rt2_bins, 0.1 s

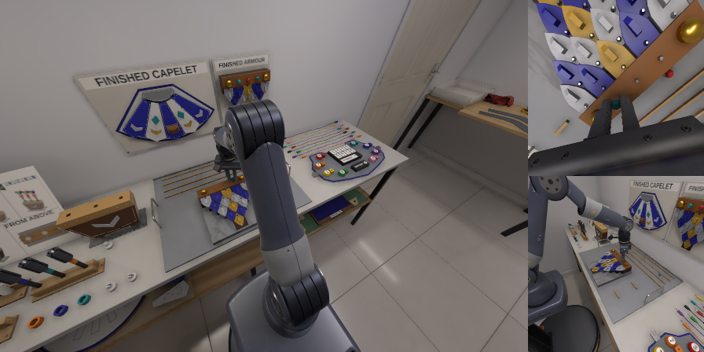R 563 -22 93, 0 1 -100, 50 86 0, 17. Base. Camera 12 115 675, 61 -33 -72, -48 -88 0

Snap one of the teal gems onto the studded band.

0 128 129 126 128 128 128 235 128 128 128
